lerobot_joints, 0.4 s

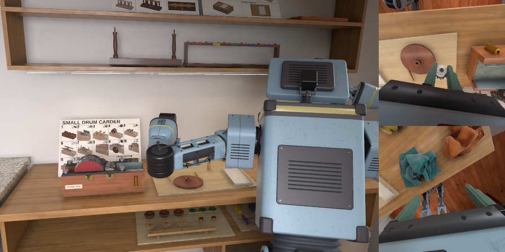R joints 138 49 -85 120 -64 102 -106, 380 -205 279, 0 0 -100, 0 -100 0, 110. L joints 127 130 -89 129 91 -97 2, 192 560 135, 12 0 -99, -5 100 0, 23. Torso joints 433. Base. Camera -1175 292 654, 96 12 -24, 13 -99 2
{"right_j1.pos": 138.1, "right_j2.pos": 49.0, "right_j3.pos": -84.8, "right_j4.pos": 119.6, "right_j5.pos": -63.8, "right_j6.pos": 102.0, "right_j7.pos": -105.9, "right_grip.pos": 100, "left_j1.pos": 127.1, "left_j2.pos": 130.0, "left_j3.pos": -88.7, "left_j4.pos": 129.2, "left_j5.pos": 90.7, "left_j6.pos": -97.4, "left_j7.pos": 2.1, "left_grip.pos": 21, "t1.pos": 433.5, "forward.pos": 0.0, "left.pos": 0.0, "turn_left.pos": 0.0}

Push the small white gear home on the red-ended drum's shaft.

{"right_j1.pos": 137.8, "right_j2.pos": 49.0, "right_j3.pos": -85.0, "right_j4.pos": 119.7, "right_j5.pos": -64.0, "right_j6.pos": 101.8, "right_j7.pos": -105.9, "right_grip.pos": 100, "left_j1.pos": 127.8, "left_j2.pos": 137.6, "left_j3.pos": -82.3, "left_j4.pos": 113.7, "left_j5.pos": 90.8, "left_j6.pos": -99.5, "left_j7.pos": -18.9, "left_grip.pos": 1, "t1.pos": 435.4, "forward.pos": 0.0, "left.pos": 0.1, "turn_left.pos": 0.0}
